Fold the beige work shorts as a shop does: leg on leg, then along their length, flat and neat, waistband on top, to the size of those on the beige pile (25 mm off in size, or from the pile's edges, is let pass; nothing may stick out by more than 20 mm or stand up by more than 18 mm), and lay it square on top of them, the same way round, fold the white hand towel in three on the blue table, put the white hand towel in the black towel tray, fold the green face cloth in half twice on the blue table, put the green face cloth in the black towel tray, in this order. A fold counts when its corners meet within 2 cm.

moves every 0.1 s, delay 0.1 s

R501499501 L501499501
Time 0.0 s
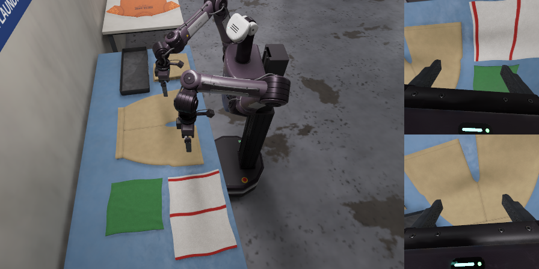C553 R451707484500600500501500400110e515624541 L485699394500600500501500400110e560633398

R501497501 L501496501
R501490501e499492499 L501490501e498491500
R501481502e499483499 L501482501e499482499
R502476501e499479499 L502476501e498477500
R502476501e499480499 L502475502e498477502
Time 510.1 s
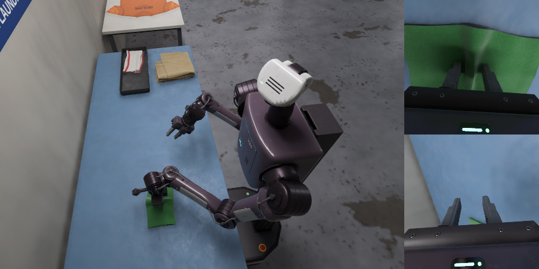C553 R457745432436576491576564510039e561736436 L447775355500600500486500599039e525728324

hold
L502503498500500500495
hold
hold
hold
L502503499500500499495
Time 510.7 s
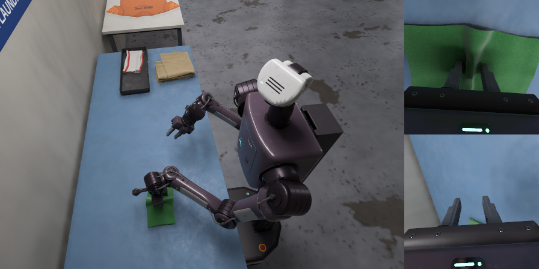C553 R457745432436576491576564510039e561736436 L447775355500600500486500599034e525728324

hold
hold
hold
L502502499500500500494
hold
hold
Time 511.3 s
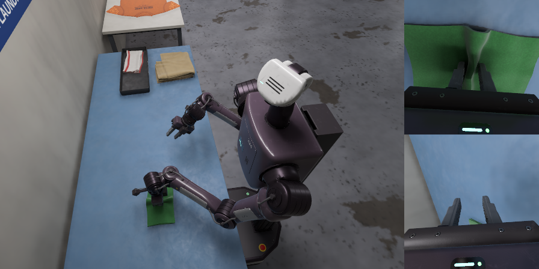C553 R457745432436576491576564510039e561736436 L447775355500600500486500599025e525727324

hold
L502503499500500500495
hold
hold
hold
L502503499500500499494
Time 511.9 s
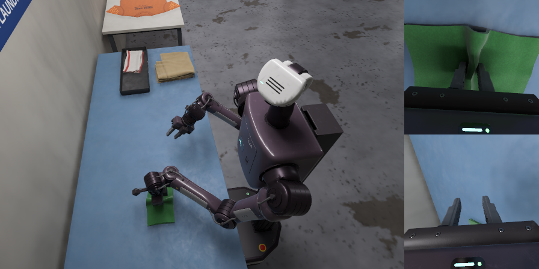C553 R457745432436576491576564510039e561736436 L447775355500600500486500599021e525728324

hold
hold
hold
L502503498500500500494
hold
hold
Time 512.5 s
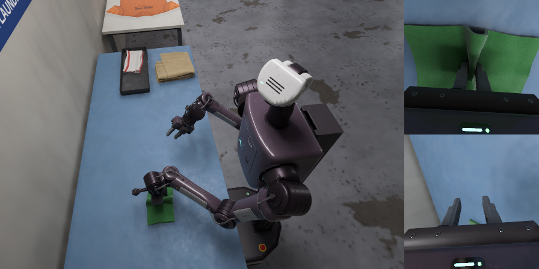C553 R457745432436576491576564510039e561736436 L447775355500600500487500599014e524727324

hold
L502503499500499500493
L502503499500499500493
L502504499500500500497
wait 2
L502504499500500500490
hold
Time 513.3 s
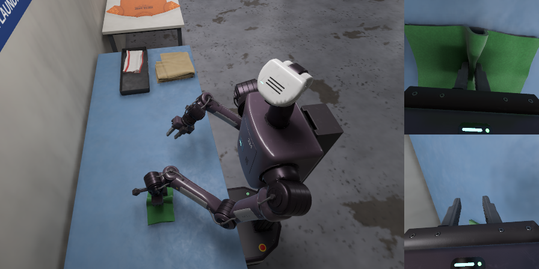C553 R457745432436576491576564510039e561736436 L447775355500600500486500599012e524727324

hold
hold
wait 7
R501498499e500498500 L502502499
R501493499e500493500 L502497499e500493503
R501485499e500486500 L502490499e500486503
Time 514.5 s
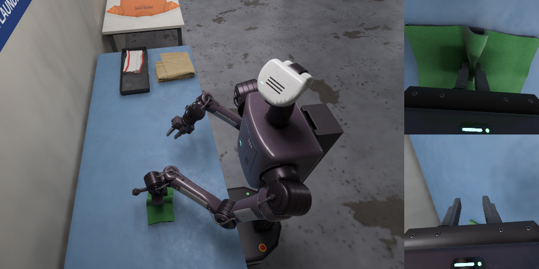C553 R457744432436576491576564510039e561736436 L447775355500600500486500599011e525727324

R501478499e497481501 L502481499e500480502
R502473500e492479507 L502474499e499478499
R502473500e494477519 L501473499e498477499
R501475499e496476521 L501475499e498478500
R501478499e498479506 L501478500e499478502
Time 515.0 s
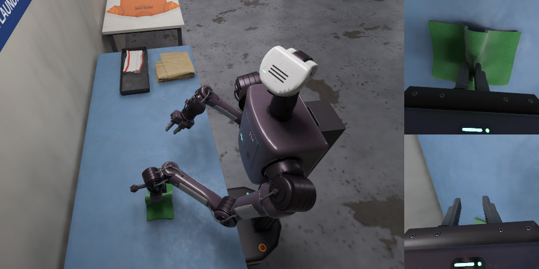C553 R457733432436576491576565510039e559725440 L448765355500600500486500599010e524717324

R501479500e499481493 L501479499e499479503
R501479499e499480495 L501479499e499478502
R501479499e498480498 L501479499e499479502
R501479500e498480502 L501479499e499479502
R501478500e498479504 L501478499e499479501
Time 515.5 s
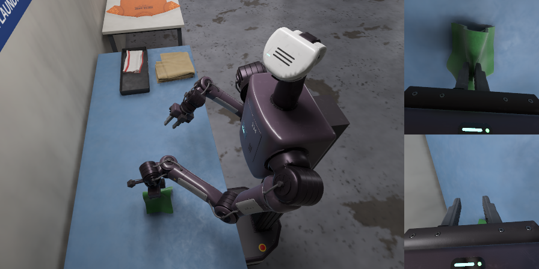C553 R457721432436576491576564510039e559714441 L447753355500600500486500599010e524706324

R502481499e499482484 L501481499e500479503
R502487499e507484478 L502487499e502481506
R501494498
hold
hold
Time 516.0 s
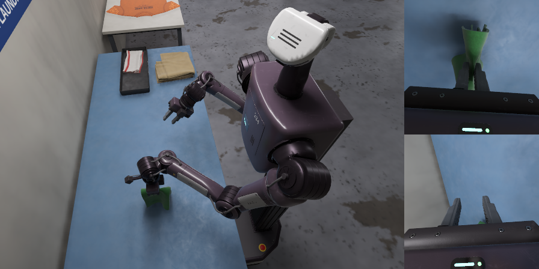C553 R457713432436577491576564510039e561704436 L448745355500600500486500599010e525696325

L500498500
hold
hold
hold
hold
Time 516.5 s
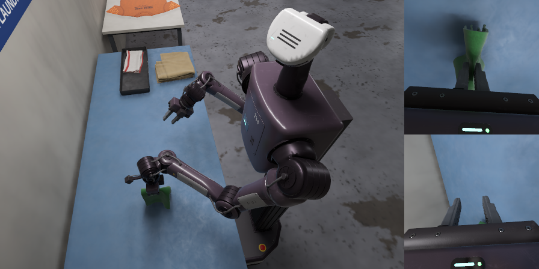C553 R456713432436576491576564510039e561705436 L447745355500600500486500599010e525696325

hold
hold
hold
hold
hold
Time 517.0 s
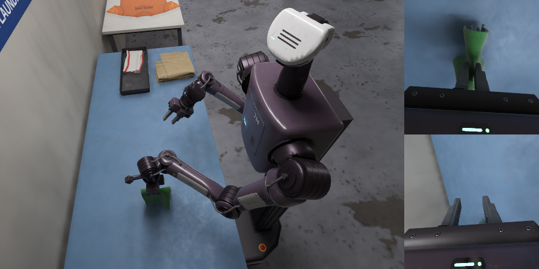C553 R456713432436577491576564510039e561705436 L447745355500600500486500599010e525696325

hold
hold
hold
hold
hold
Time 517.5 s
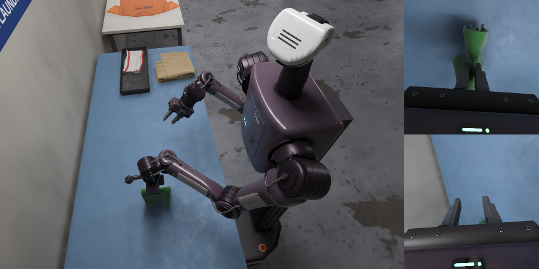C553 R457713432436576491576564510039e561705436 L447745355500600500486500599010e525696325

hold
hold
hold
hold
hold
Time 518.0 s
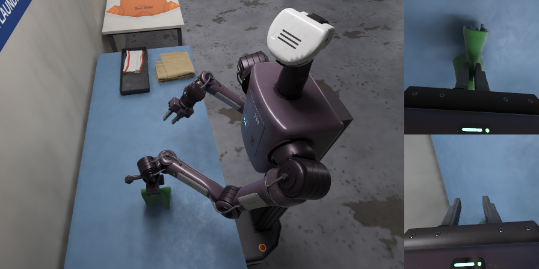C553 R456713432436576491576564510039e561705436 L447745355500600500486500599010e525696325

hold
hold
hold
hold
hold
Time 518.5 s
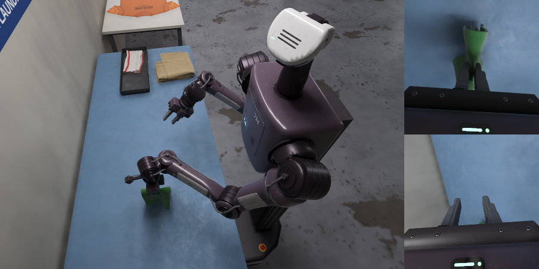C553 R456713432436576491576564510039e561705436 L447745355500600500486500599010e525696325

hold
hold
hold
hold
hold
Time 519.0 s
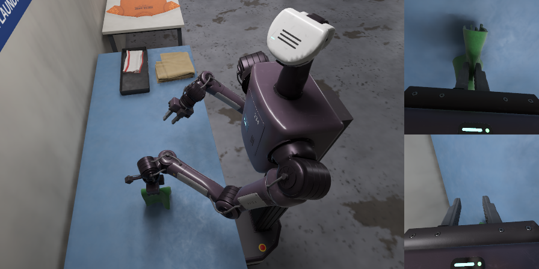C553 R456713432436576491576564510039e561705436 L447745355500600500486500599010e525696325

hold
hold
hold
hold
hold
hold
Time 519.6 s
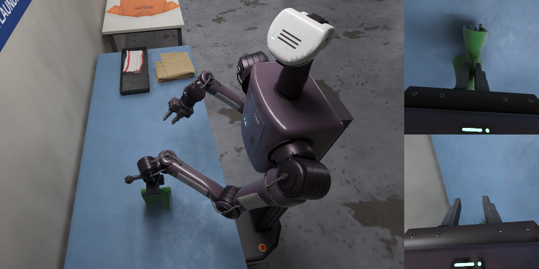C553 R457713432436576491576564510039e561705436 L447745355500600500486500599010e525696325

hold
L501499499500502500500
L500499499499504500500
L499499498498505500500
L499498498497506501500
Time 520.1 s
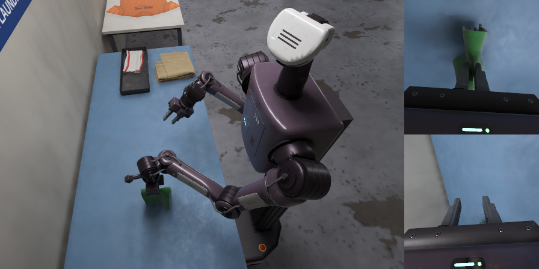C553 R457713432436576491576564510039e561705436 L447745355500600499490501599010e525696325

L499498498497508501500
L499498498497508501500
L498499497496509501500
L497499497496509501500
L497498497496510501500
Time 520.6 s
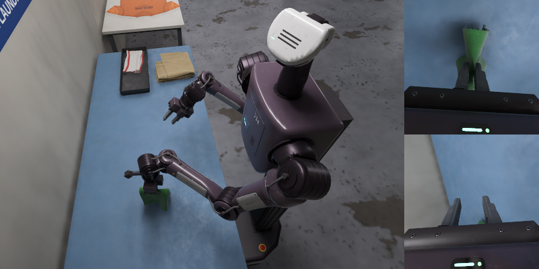C553 R457713432436576491576564510039e561705436 L446745354498600492505508600010e523696323

L498498498496511501500
L497499498496511502500
L496499497496511502500
L496498497495511501500
L496498497495512501500
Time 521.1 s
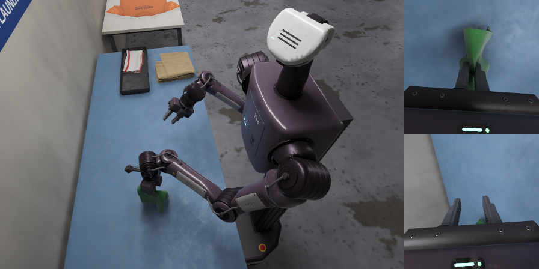C553 R457713432436576491576564510039e561705436 L443744353493599485524516596010e522695322

L495499496495512501500
L495499497495512501500
L495499497495513502500
L495498497495513502500
L495498497495513502500
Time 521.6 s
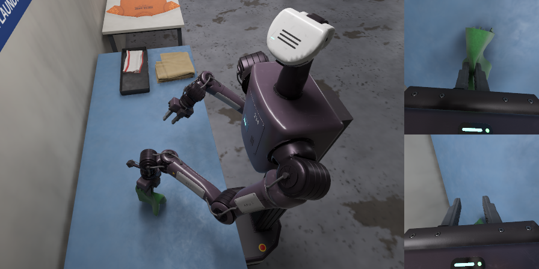C553 R456713432436576491576564510039e561705436 L440744352487597478545526585009e521695320

L493498497495513503500
L493499496495512505500
L492499497496512506500
L492499497496512507500
L492499496496512507500
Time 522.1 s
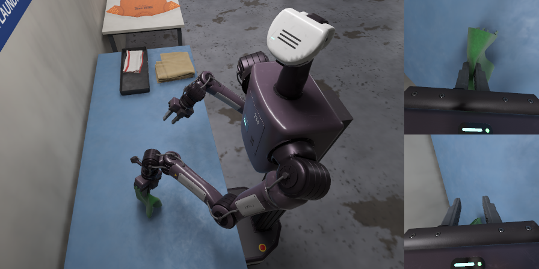C553 R456713432436577491576564510039e561705436 L435744351473593474561537570009e522695317

L492499496496512507500
L492499495496512507500
L492499496496512507500
L492499496496511507500
L492499496496511507500
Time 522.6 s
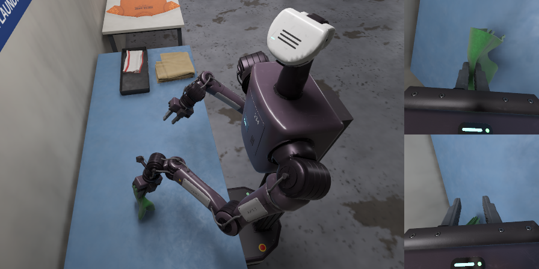C553 R457713432436576491576564510039e561705436 L431744349458587475569549554009e525697311

L492499495496511506500
L492499495496511506500
L492499495497510506500
L492500495497509506500
L493500496496510506500
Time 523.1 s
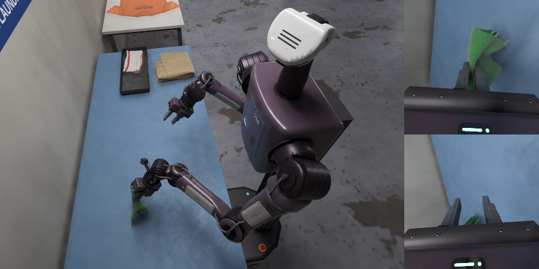C553 R456713432436576491576564510039e561705436 L425744347442579479571561534009e528698307

L493499496497509506500
L493499496497508505500
L494499496497508504500
L495499496498508504500
L495499497498507505500
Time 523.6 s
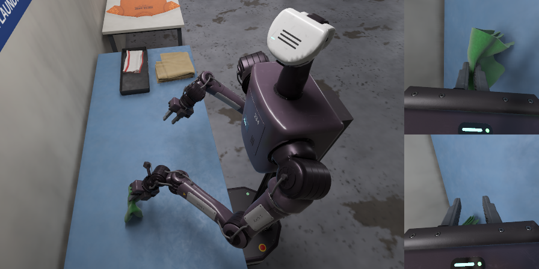C553 R456713432436576491576564510039e561705436 L421744345432572485570569519009e531699303

L496500497498506504500
L496499497498505503500
L497499498498505503500
hold
hold
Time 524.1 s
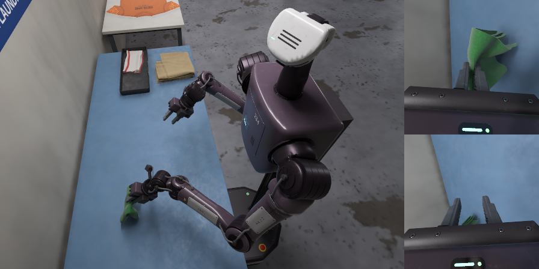C553 R456713432436576491576564510039e561705436 L418744344427568490567574510009e532699300

hold
L501499499
hold
hold
hold
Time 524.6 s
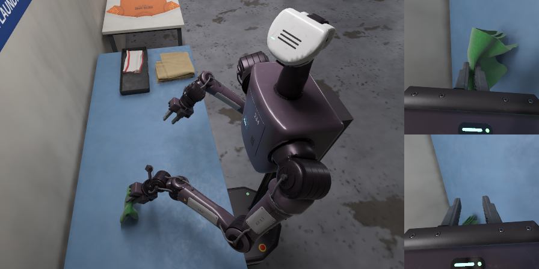C553 R457713432436576491576564510039e561705436 L418744344427567490567574510009e532699300

hold
hold
hold
hold
hold
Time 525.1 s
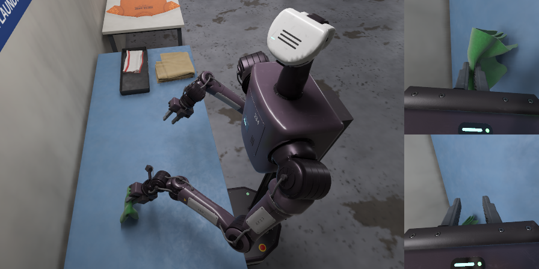C553 R457713432436576491576564510039e561705436 L418744344427567490567574510009e532699300

hold
hold
hold
hold
hold
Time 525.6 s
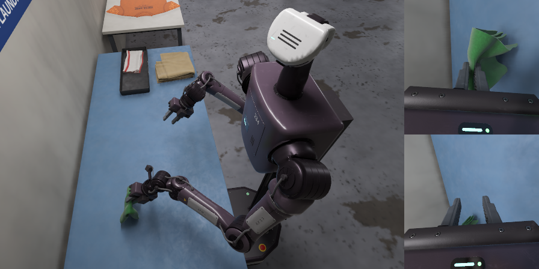C553 R457713432436576491576564510039e561705436 L418744344427567490567574510009e532699300

L502502500
L503505500
L505506500
L505506500
L506506500499500501500
L507506500
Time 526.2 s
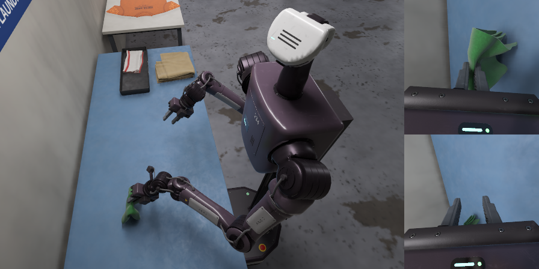C553 R457713432436576491576564510039e561705436 L419747344427567490567574510009e533699300

L507505500
L507504500
L508503501500501501500
L510502501
L511502501
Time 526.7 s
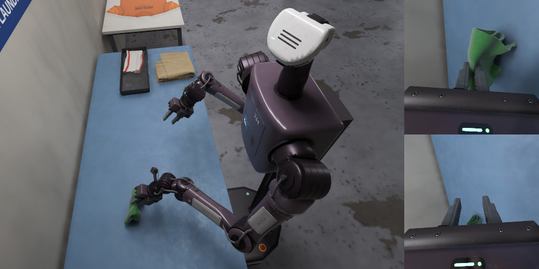C553 R457713432436577491576564510039e561705436 L423750344426567490566574509009e535700299

L511502501
L511501501
L512501501499500501500
L513502501
L513502501500500501500e503500495
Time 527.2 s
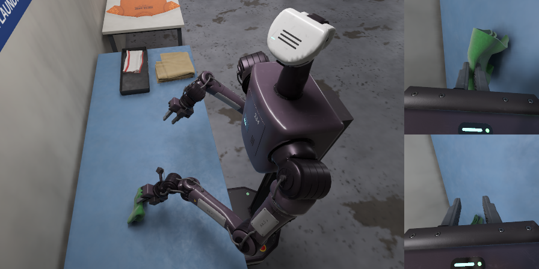C553 R457713432436576491576564510039e561705436 L428751345426566490566575509009e539701297

L512502501
L511502501500500501500
L511502501
L511502501
L511502501499500501500
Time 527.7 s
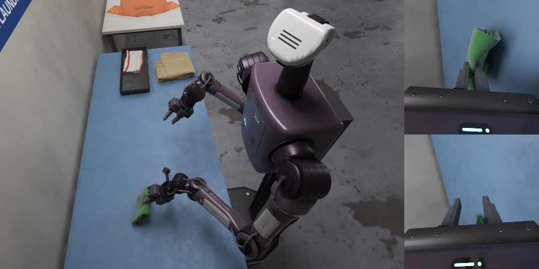C553 R457713432436576491576564510039e561705436 L435753346425566490565575509009e541701295

L511503501
L510503501
L510502501500500501500
L510502501
L509502500
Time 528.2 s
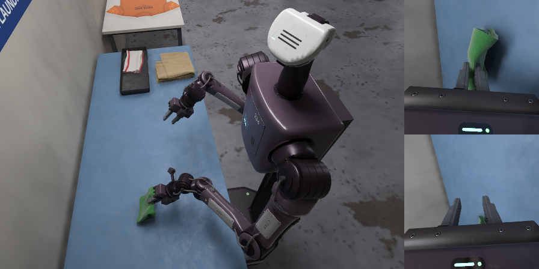C553 R457713432436576491576564510039e561705436 L439755347425565489564576509009e544702294

L508502500e501499497
L508502501e500499497
L507501501500500501500
L507501501
hold
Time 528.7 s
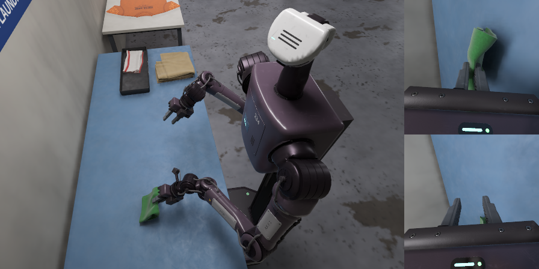C553 R457713432436577491576564510039e561705436 L444756347424565489564576509009e545702293

hold
L501499499
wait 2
L503502500
L505504500499500501500
L506505501499500502500
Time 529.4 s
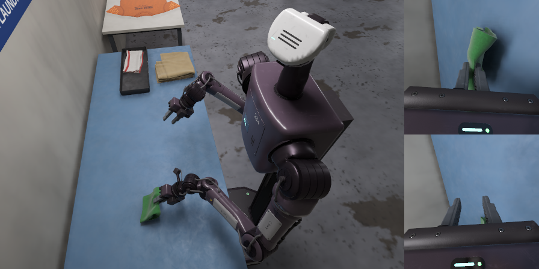C553 R456713432436576491576564510039e561705436 L445757348424564489564576509009e546702293

L507506501
L508507500500501502500
L508507501
L508507501500500501500
L508506501500500502500
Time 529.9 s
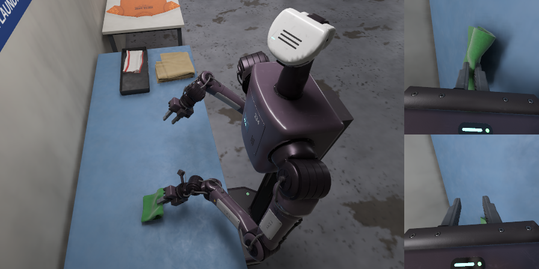C553 R457713432436576491576564510039e561705436 L449761348423562489562578508009e548702294

L509507500499500502500
L510507500
L510507501500500502500
L510507501
L510507501499500502500e501500501
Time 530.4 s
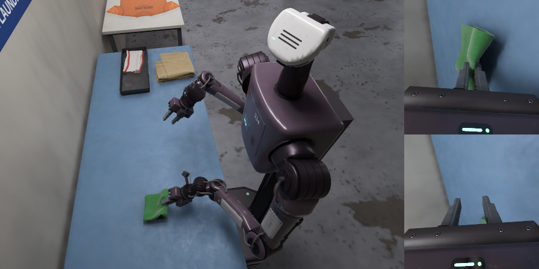C553 R457713432436577491576564510039e561705436 L453765349421560489560580508009e550703295

L510506501
L509506501500500502500
L510506501
L510505501
L510505501
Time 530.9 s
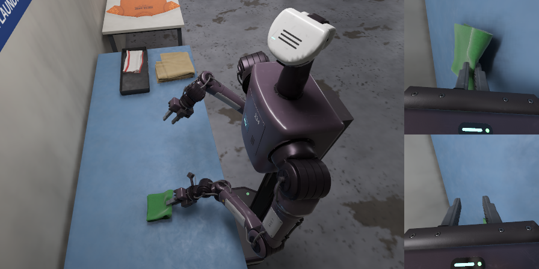C553 R456713432436577491576564510039e561705436 L458769349420559489558581508009e552704296

L509504500499500501500
L509504500499500502500
L508504501
L507503501
L504500500
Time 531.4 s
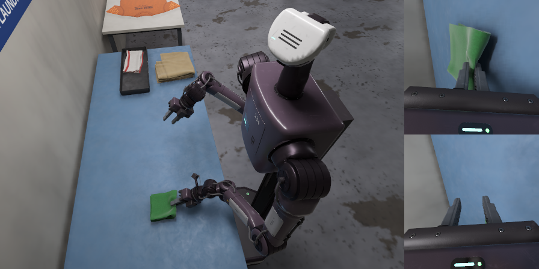C553 R457713432436577491576564510039e561705436 L463772350419557488557582507009e554704297

hold
hold
hold
B496500500
B486500500
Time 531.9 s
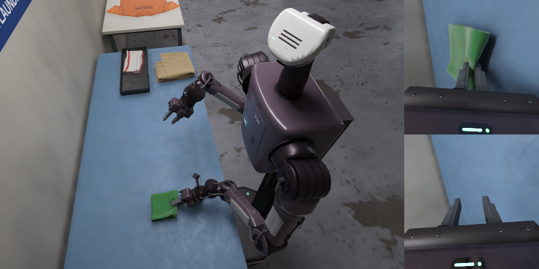C553 R457713432436577491576564510039e561705436 L464772350419557488557582507009e555704297

B472500500
B459500499
B449500499
B443500499
B442500500
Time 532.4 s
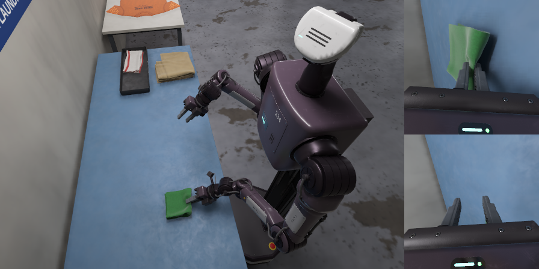C553 R477713435436576491576564510039e579705438 L484772353419557488557582507009e572704299

R498500499 B446500500
L498501499 B455500499
B466500499
B479500500
hold
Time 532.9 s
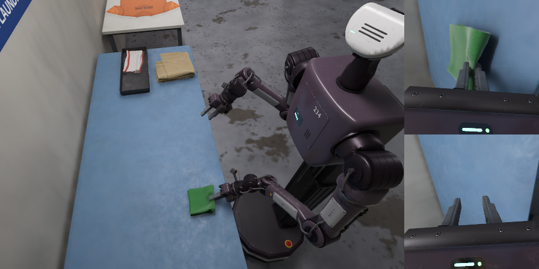C553 R503713439436576492576565509039e605705442 L509772357419557489557582507009e598704303

L497501499
hold
hold
hold
hold
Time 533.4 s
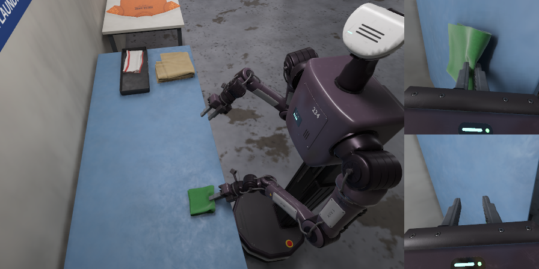C553 R502714439436577492576564510039e606705442 L508772357419557489557582507009e600704304

hold
hold
hold
hold
hold
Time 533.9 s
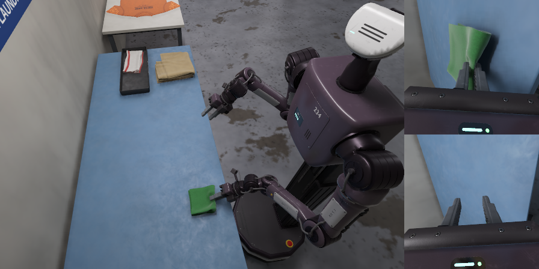C553 R502713439436577492576564509039e607705442 L509772357419557489557582507009e600704304

L504499500500500503500
L507499500499500505500
L508500501499500506500
L507500501499500507500
L507500500499500508500
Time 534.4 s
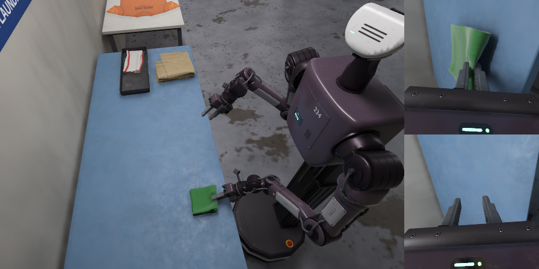C553 R503713439436576492576564510039e607705442 L511772357415551488551586507009e601705305

L508499500499500509500
L508499501499500510500
L508499501499500510500
L507499500499500510500
L506499500499500510500
